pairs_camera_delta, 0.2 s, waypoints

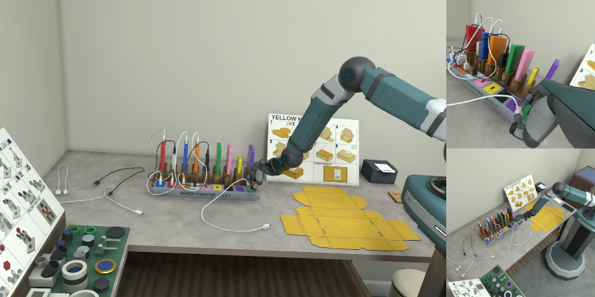R 96 147 1411, -48 83 28, -22 -43 88, 4, tips 18 33 107, 18 59 108, 7 45 63. Base. Camera 707, 10 -93 -37

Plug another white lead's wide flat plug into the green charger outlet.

position x=+2 y=-6 z=+15 rotation rx=-2.7 ry=+3.9 rz=+7.2 grip=-4 thumb thumb_x=+3 thumb_y=+26 thumb_z=-18 index index_x=+6 index_y=-25 index_z=-22 middle middle_x=+0 middle_y=+0 middle_z=+0 | base forward=+0 left=+0 turn_left=+0.0
